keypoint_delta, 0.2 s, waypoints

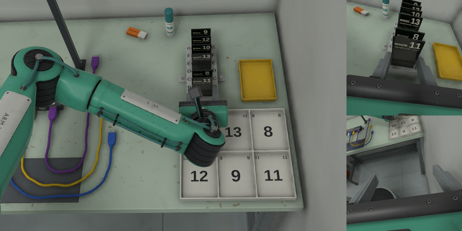R 135 645 -191, -8 55 83, 99 10 3, 110. L 22 889 576, 1 42 91, 100 -1 -1, 50. Camera 960, -5 87 50, 100 6 0

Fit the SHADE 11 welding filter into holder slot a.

R500500500500500500500500500 L500501499491500500510500500
